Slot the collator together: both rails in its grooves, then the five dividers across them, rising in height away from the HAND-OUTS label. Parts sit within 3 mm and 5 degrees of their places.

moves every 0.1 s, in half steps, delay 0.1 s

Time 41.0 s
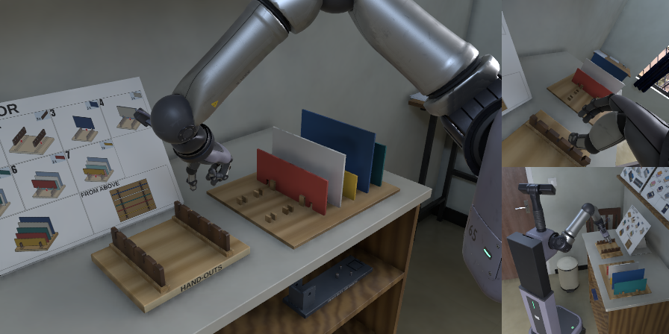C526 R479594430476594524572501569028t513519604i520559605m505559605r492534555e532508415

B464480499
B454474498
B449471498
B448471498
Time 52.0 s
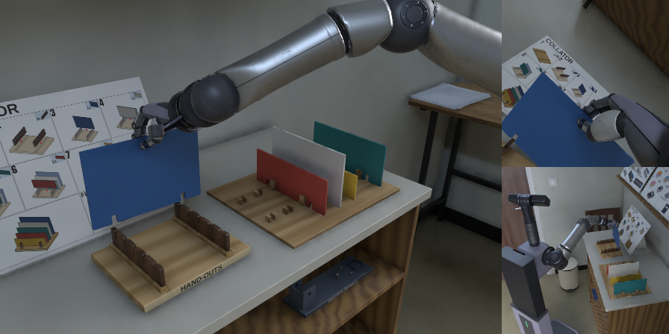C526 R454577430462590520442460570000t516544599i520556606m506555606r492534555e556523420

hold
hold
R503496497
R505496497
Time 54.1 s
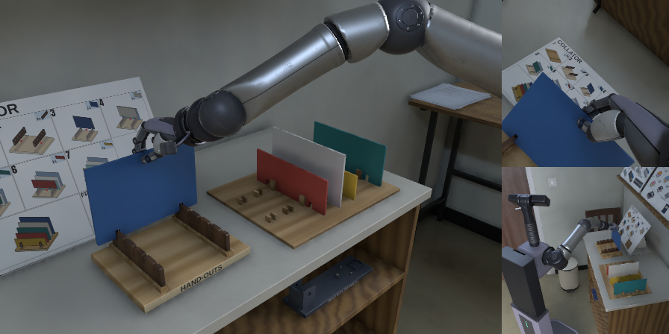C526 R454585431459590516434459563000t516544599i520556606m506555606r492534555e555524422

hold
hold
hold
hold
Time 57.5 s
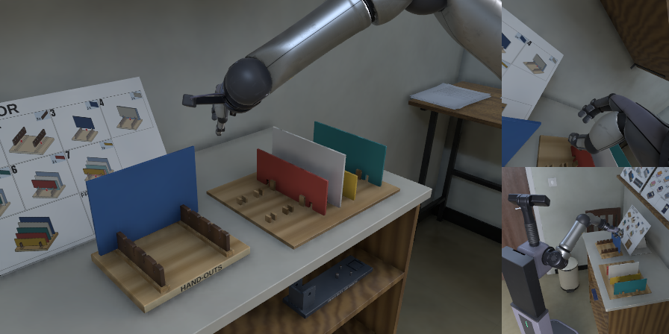C526 R486574454479591536495462592028t513519604i520560606m505559606r492534555e564510426

R569512542498548501500
R570514545498548501500
R570514545498548499500e502504515
R572514545498548499500
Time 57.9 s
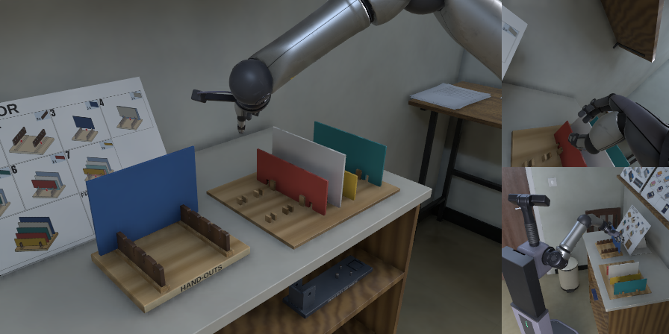C526 R498577462489591539521463591028t513519604i520560606m505559606r492534555e565510428

R572516545498548499500
R574518546498548501500
R576520548498548499500
R578522549498546499500
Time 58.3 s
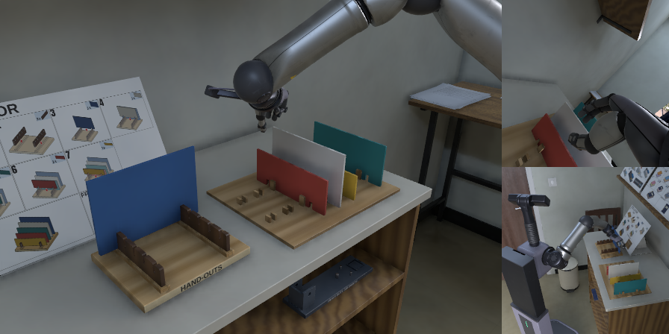C526 R512580471501592539548465580028t513519604i520560606m505559606r492534555e566511434

R578526547498544499500
R575528544498542499500
R564528539500536500500
R551530531500528500500
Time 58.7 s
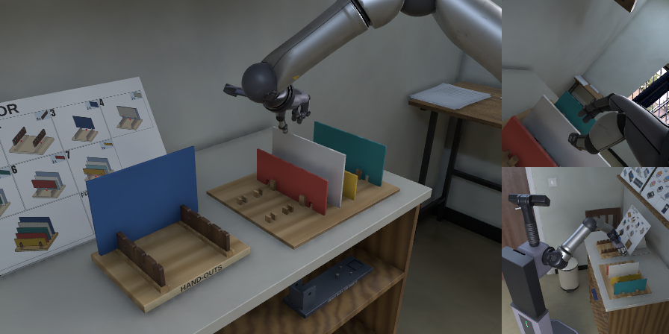C526 R525585480511592537567466566028t513519604i520560606m505559606r492534555e567513440

R536530521500520500500
R524526511500514500500
R513516506500508500500
hold
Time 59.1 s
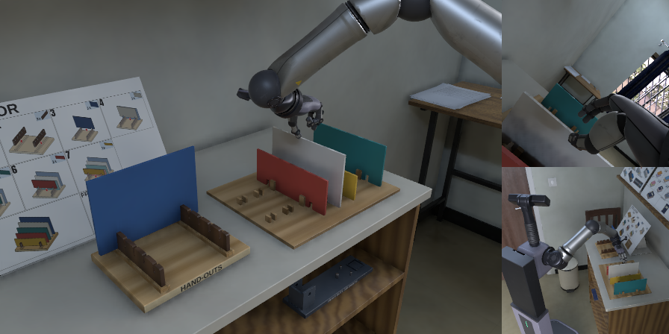C526 R531590484515592535574466557028t513519604i520560606m505559606r492534555e567515443

hold
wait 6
R501500496
R499500496
hold
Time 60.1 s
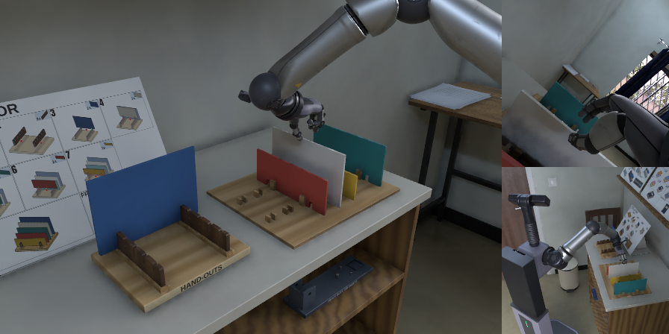C526 R531591484515592535575466557028t513519604i520560606m505559606r492534555e567516443

R501498498
hold
hold
R502514499t500505500i500493499m500494499
R501528498
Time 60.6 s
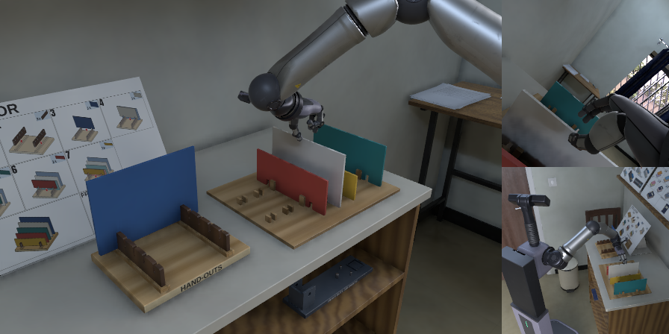C526 R531591484515592535575466557028t513519604i520560606m505559606r492534555e567516443

R501538498
R499536498499500502500i500499500m501500500
R494528492t501506498i500497499m500497499r500500499
R489520487t500502500i500500501m500499500r500500501
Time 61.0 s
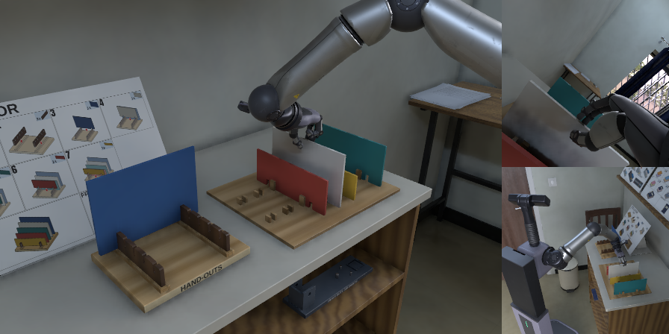C526 R530597484515593535575467557016t513524604i520553605m506554605r492534555e565520444

R491510487t500506499i500497499m500497499r500500499
Rt501513496i499494498m500494498r500500498
Rt500501500i500499500m500499500r500500499
Rt500495501i500503501m500502501r500500501
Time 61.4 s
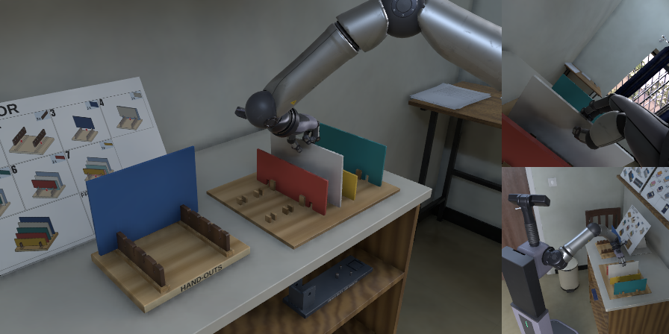C526 R529599483515593535575467557003t514534602i519550604m505550604r492534554e563521443

Rt499491503
hold
R501498498t502515497
Rt503520495
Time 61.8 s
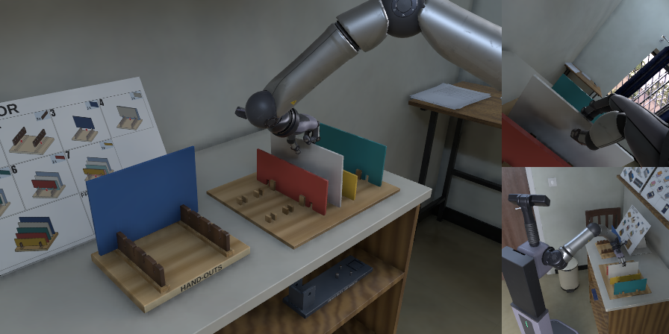C526 R529599482515593535575467557013t513528604i520553605m505553605r492534555e563521443

hold
hold
Rt502512495
Rt502515493
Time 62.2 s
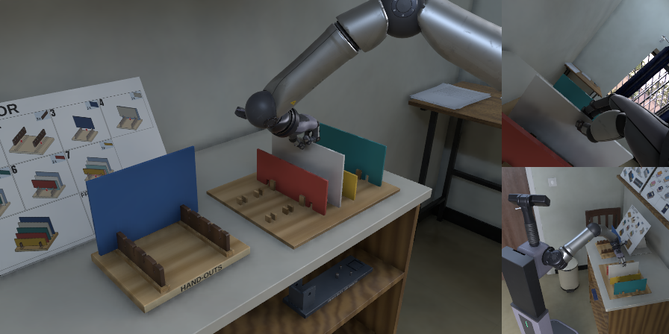C526 R529599483515593535575467557001t515542601i520555606m506555606r492534555e563521443

Rt502518490
Rt502518488
Rt502516488
Rt501513489
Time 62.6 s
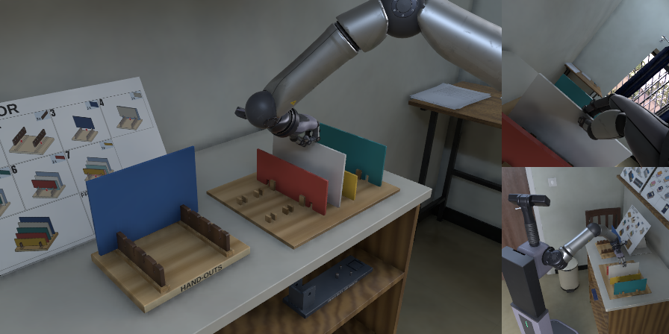C526 R529599483515593535575467557000t516549598i520560606m506559607r492534555e563521443

hold
hold
hold
R501472498
R503446497
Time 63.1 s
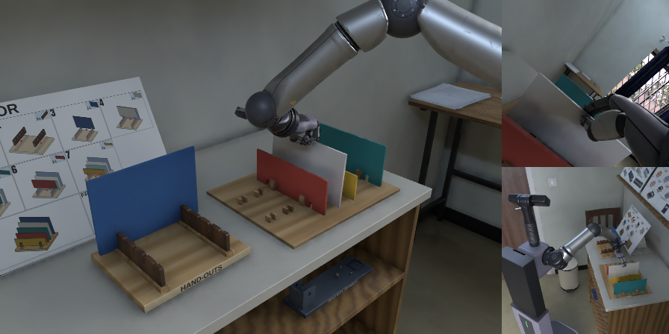C526 R529599483515593535575467557000t515550596i520560606m506560607r492534555e564521443

R505418495500494500500e529446492
R511402491500486500500
R524392475502474499500
R531390457502464499500
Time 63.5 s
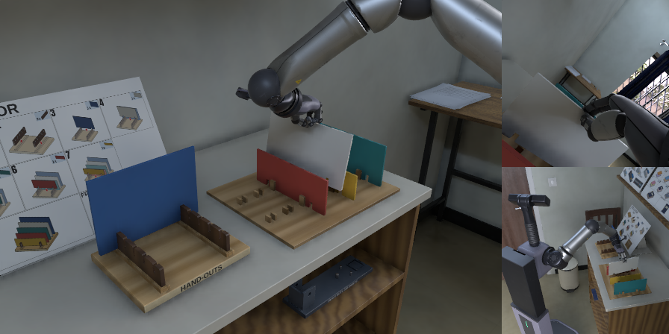C526 R530586482513593535572467560000t515551595i520560606m506560607r492534555e567514442

R523406432502456499500
R503428409502454499500
R474454399502452499500
R452472399502452499500
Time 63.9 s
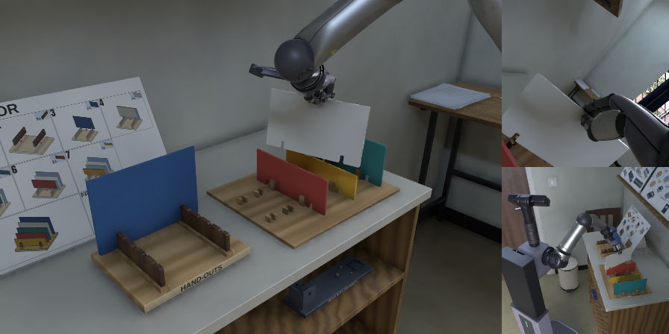C526 R531571469503592539552465578000t515551595i520560606m506560607r492534555e580497435

R435484405502452499500
R429490411502452499500
R426494417502452499500
R424496422502452501500
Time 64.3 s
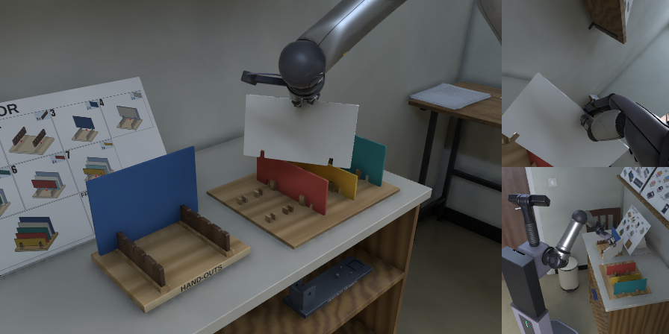C526 R521569455494591540532464588000t515551595i520560606m506560607r492534555e579496430

R421498426502452501500
R421500428502452501500
R420502432502452501500
R417504433502452501500
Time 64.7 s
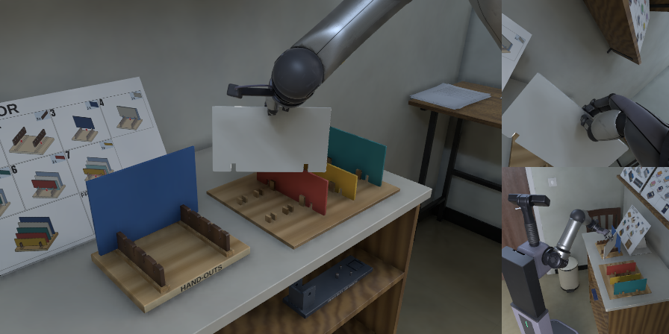C526 R506569441482591538503462593000t515551595i520560606m506560607r492534555e574498423

R414504436502452501500e475518472
R409506439502450501500
R404510442502450501500
R399512446502450501500
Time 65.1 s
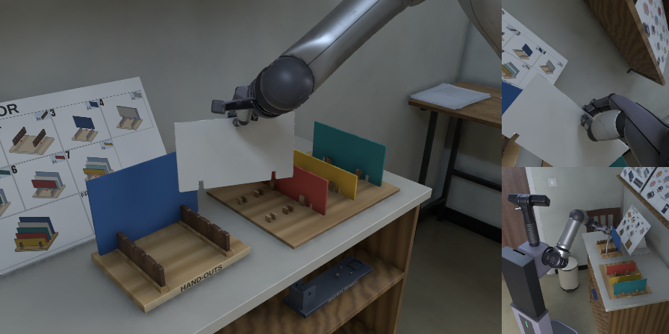C526 R490570431473591532477461589000t515551595i520560606m506560607r492534555e570502419

R394516456502452501500
R391520465502454501500
R396526477502458501500
R408530488502464501500
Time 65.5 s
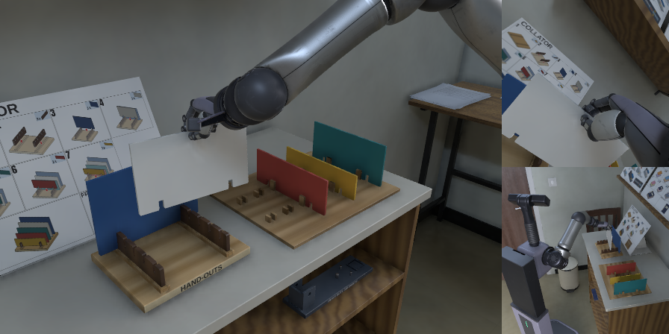C526 R472574424466591525454461579000t515551595i520560606m506560607r492534555e563510417

R426532498502472501500
R443534505501478502500
R465532505501484502500
R482528503
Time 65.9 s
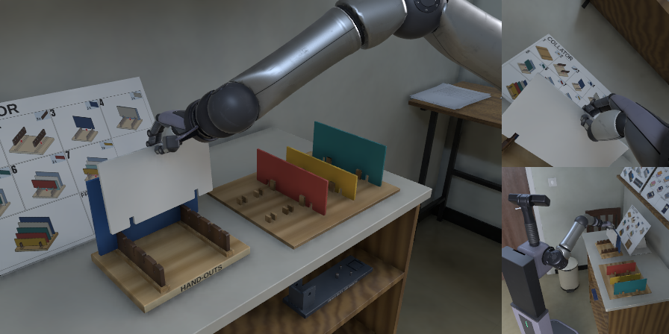C526 R461580424462590520443460571000t515551595i520560606m506560607r492534555e558519418

R496518501
hold
hold
hold
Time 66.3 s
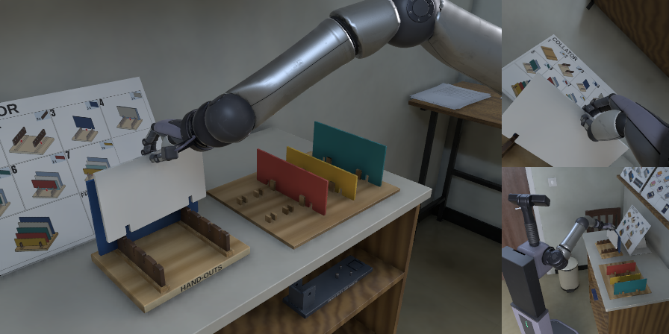C526 R460582424462590520442460571000t515551595i520560606m506560607r492534555e557520418

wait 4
R502496499
hold
hold
R503502497505506505500
R504508493510512509500
R504514493510512509500
R502516492
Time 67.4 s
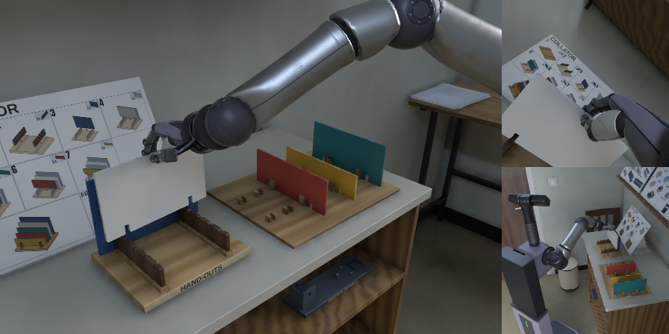C526 R460583424460589523445457571000t515551595i520560606m506560607r492534555e556521417

R501516496
R502518499
R502522499
R502522499
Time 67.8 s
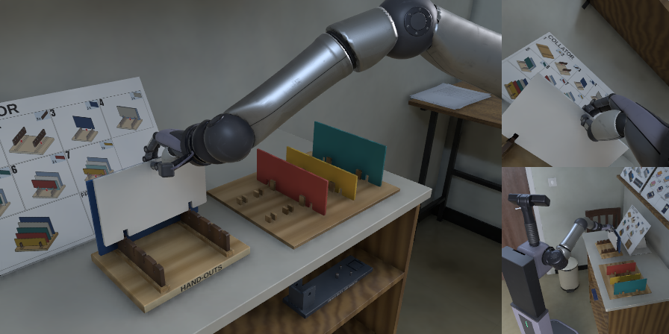C526 R460586423459587526448454572000t515551595i520560606m506560607r492534555e555524414

R502522499
R502520499
R502516499
R502510499
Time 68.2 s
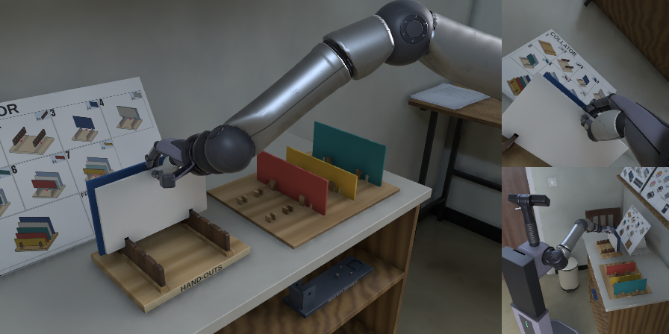C526 R460591424459587526448454572000t515551595i520560606m506560607r492534555e554527414

R502506499
hold
hold
hold
